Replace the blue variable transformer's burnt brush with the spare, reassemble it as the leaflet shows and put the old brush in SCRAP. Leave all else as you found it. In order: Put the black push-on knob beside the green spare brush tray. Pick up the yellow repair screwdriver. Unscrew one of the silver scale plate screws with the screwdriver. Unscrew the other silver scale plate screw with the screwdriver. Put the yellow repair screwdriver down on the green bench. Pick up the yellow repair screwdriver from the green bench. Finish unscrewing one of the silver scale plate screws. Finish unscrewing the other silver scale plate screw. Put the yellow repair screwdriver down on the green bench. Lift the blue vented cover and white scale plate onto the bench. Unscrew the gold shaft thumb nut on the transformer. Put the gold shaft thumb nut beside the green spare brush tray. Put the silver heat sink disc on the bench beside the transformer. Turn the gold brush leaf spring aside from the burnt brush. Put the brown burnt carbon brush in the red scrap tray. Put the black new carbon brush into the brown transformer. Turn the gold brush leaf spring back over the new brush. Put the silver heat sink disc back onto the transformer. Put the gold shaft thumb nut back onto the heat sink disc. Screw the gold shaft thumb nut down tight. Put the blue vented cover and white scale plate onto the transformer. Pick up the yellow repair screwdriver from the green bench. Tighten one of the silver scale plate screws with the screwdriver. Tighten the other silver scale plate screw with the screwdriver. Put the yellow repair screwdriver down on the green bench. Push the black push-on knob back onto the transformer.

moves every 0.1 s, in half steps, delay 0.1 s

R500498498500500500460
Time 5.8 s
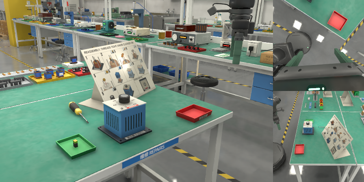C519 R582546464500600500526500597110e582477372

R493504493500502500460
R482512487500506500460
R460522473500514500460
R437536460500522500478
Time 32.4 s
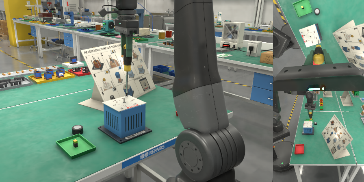C519 R491548491500600500446500584031e527476406

R500500500500380500500
R500500500502382500500
R500500498502386500500
R500500498502410500500
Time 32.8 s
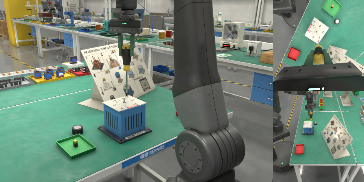C519 R491548491499600500401500511031e527476407

R500500498502442498500
R500500500502470500500
R500500500
hold
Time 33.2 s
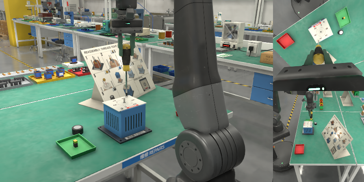C519 R491548491499600500404499473031e527476406

hold
R500494498502506500500
R500490498502518500500
R500486498502552500500
R500488498500586500500
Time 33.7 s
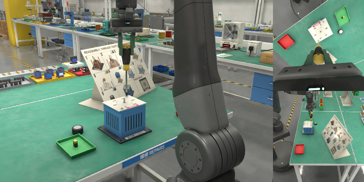C519 R491547491499600500402500479031e527476406

R500492498500602500500
R502496498500604500500
R503498496500604500500
R501500496500604500500
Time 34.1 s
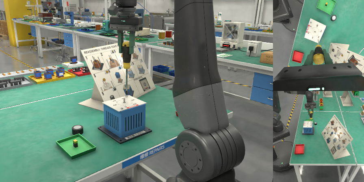C519 R491546491500600501412499547031e527476406

R501502496500604500500
R501506496500598500500
R500512498500568500500
R500514498500530500500
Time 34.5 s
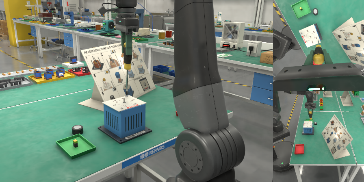C519 R491547491500600501469500595031e527476406

R500508498500492500500
R500504498500460500500
R500504498500424500500
R500504498500396500500
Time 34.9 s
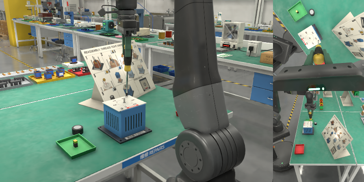C519 R491548491500600500469500595031e527476406

R500504498500384500500
R500504500500380500500
R500504500500378498500
R498504498500384498500
